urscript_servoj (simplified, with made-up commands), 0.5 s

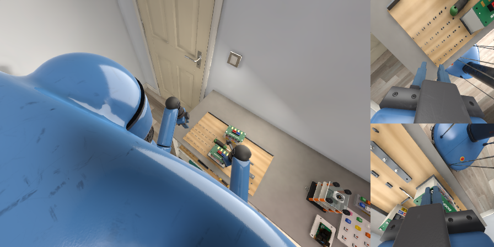R joints -31 -4 110 0 -106 149, 361 -49 95, 0 0 -100, -88 47 0, 7. L joints 28 -9 124 20 -110 -72, 377 293 155, 20 -26 -95, -78 -62 0, 30. Torso joints 766. Base. Camera 79 43 874, 36 32 -88, 66 -75 0
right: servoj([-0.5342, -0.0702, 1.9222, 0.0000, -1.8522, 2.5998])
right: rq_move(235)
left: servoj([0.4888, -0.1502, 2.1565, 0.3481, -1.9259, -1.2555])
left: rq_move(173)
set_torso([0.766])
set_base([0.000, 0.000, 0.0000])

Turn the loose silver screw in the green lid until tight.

right: servoj([-0.5340, -0.0694, 1.9235, 0.0001, -1.8543, 2.8963])
right: rq_move(194)
set_base([0.000, 0.000, -0.0001])
